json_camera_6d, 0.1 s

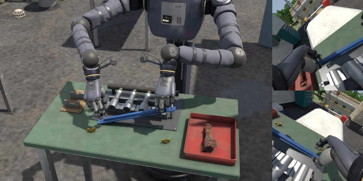R -135 82 1345, 30 80 52, -16 58 -80, 30, tips 15 24 125, 24 69 125, 6 70 125, -10 40 66, -21 39 59. L 99 70 1287, 4 82 58, 24 -57 79, 7, tips 15 -34 125, 24 -57 126, 6 -56 124, -10 -43 56, -22 -42 51. Base. Camera 908, -3 -82 -58
{"right": {"position": [-0.135, 0.082, 1.345], "rotation": [0.939, -0.160, -0.304, -0.161, 0.577, -0.800], "gripper": 0.030, "thumb": [0.015, 0.024, 0.125], "index": [0.024, 0.069, 0.125], "middle": [0.006, 0.070, 0.125], "ring": [-0.010, 0.040, 0.066], "little": [-0.021, 0.039, 0.059]}, "left": {"position": [0.099, 0.070, 1.287], "rotation": [-0.971, -0.108, 0.214, 0.237, -0.567, 0.789], "gripper": 0.007, "thumb": [0.015, -0.034, 0.125], "index": [0.024, -0.057, 0.126], "middle": [0.006, -0.056, 0.124], "ring": [-0.010, -0.043, 0.056], "little": [-0.022, -0.042, 0.051]}, "base": [0.000, 0.000, 0.000]}

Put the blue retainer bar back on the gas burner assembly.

{"right": {"position": [-0.134, 0.095, 1.350], "rotation": [0.933, -0.184, -0.310, -0.154, 0.574, -0.804], "gripper": 0.030, "thumb": [0.015, 0.024, 0.125], "index": [0.024, 0.069, 0.125], "middle": [0.006, 0.069, 0.125], "ring": [-0.010, 0.040, 0.065], "little": [-0.021, 0.039, 0.059]}, "left": {"position": [0.099, 0.069, 1.286], "rotation": [-0.970, -0.111, 0.214, 0.239, -0.567, 0.788], "gripper": 0.000, "thumb": [0.015, -0.052, 0.118], "index": [0.022, -0.046, 0.122], "middle": [0.005, -0.052, 0.123], "ring": [-0.011, -0.042, 0.057], "little": [-0.022, -0.042, 0.050]}, "base": [0.000, 0.000, 0.000]}
